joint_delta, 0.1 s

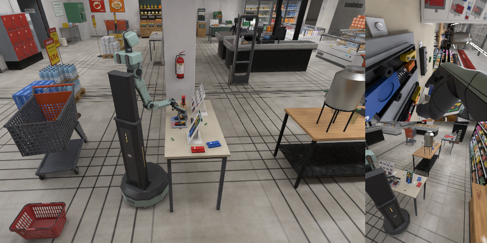R joints 18 11 72 -63 -87 30, 409 -331 916, -72 -39 -58, 48 -88 0, 33, tips 19 20 149, 20 92 150, 8 52 90, -13 49 80. Torso joints 823. Base. Camera -1421 -1208 2133, 77 37 -52, 43 -90 0

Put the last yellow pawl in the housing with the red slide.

R499506473499509519499t500500500i500500500m500500500r500500500 B500500500
